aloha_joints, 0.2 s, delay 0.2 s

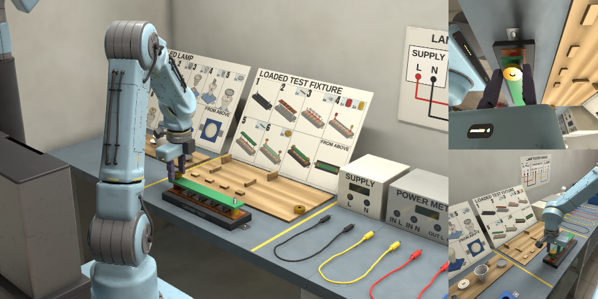R joints -33 15 -4 121 -12 52 95, 408 192 77, 1 0 -100, 99 16 1, 35. Torso joints 379. Camera -598 -945 736, 67 65 -37, 69 -72 -1
[-0.571, 0.260, -0.077, 2.104, -0.213, 0.899, 1.650, 0.48, 0.379]

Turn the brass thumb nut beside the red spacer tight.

[-0.450, 0.259, 0.104, 2.107, -0.269, 0.899, 0.851, 0.48, 0.379]
